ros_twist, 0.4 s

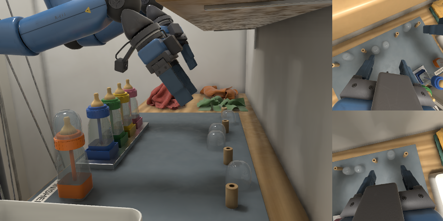R 638 -197 199, 56 -1 -83, -3 -100 0, 72. L 602 44 237, 44 -35 -83, -62 -79 0, 72. Base. Camera 700 -764 306, -18 95 -24, 98 17 -5

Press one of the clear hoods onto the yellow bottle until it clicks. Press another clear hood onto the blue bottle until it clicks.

right_twist: {linear: {x: 0.021, y: -0.008, z: 0.002}, angular: {x: -0.02, y: -0.06, z: 0.04}}
right_gripper: {position: 0.072}
left_twist: {linear: {x: 0.020, y: -0.002, z: 0.003}, angular: {x: -0.02, y: -0.05, z: -0.02}}
left_gripper: {position: 0.072}
cmd_vel: {linear: {x: 0.000, y: 0.000}, angular: {z: 0.000}}
